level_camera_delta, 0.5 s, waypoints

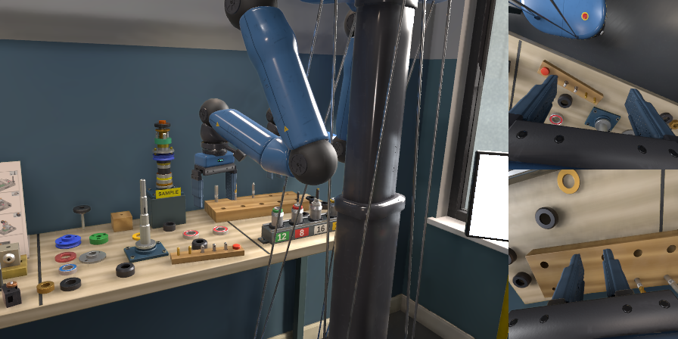R 84 374 1464, 0 100 0, -90 0 -43, 29. L -98 326 1013, 0 100 0, -75 0 -67, 94. Base. Camera 548, 0 24 97, 100 -2 0

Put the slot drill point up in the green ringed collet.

R348542596500505500500 L500500500 B500500500
